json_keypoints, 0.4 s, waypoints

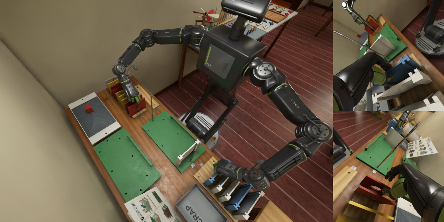R 504 -268 149, -1 2 -100, 0 100 2, 28, tips 15 25 124, 24 68 126, 7 68 125, -10 41 65, -21 39 59. L 417 389 115, 13 -2 -99, -1 100 -2, 1, tips 15 -38 124, 24 -54 126, 6 -54 125, -10 -40 60, -21 -39 54. Base. Camera 779 336 939, -39 -42 -82, -76 64 4
{"right": {"points": [505.8, -270.3, 269.2, 504.4, -291.4, 148.7, 504.6, -243.7, 149.7], "thumb": [14.7, 25.5, 124.4], "index": [23.5, 68.0, 125.5], "middle": [6.7, 68.4, 125.3], "ring": [-9.6, 40.7, 65.3], "little": [-21.0, 38.9, 59.4]}, "left": {"points": [401.6, 391.3, 233.8, 416.6, 399.7, 114.6, 416.9, 378.3, 115.0], "thumb": [14.8, -37.7, 124.1], "index": [23.8, -53.8, 125.7], "middle": [6.2, -54.3, 125.1], "ring": [-9.6, -39.7, 59.8], "little": [-21.1, -39.4, 54.3]}, "base": [0.0, 0.0, 0.000]}

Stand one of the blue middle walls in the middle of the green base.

{"right": {"points": [506.0, -271.0, 269.3, 504.5, -292.5, 148.7, 504.7, -244.1, 149.8], "thumb": [14.6, 25.6, 124.4], "middle": [6.7, 69.2, 125.5], "ring": [-9.7, 40.8, 64.9], "little": [-20.9, 39.5, 58.7]}, "left": {"points": [402.3, 390.5, 257.5, 418.4, 398.7, 138.5, 418.5, 378.7, 138.8], "thumb": [16.0, -50.5, 119.7], "index": [22.0, -46.0, 122.7], "middle": [5.4, -49.4, 123.1], "ring": [-9.6, -40.7, 56.8], "little": [-21.1, -40.4, 52.3]}, "base": [-0.3, -0.1, 0.000]}
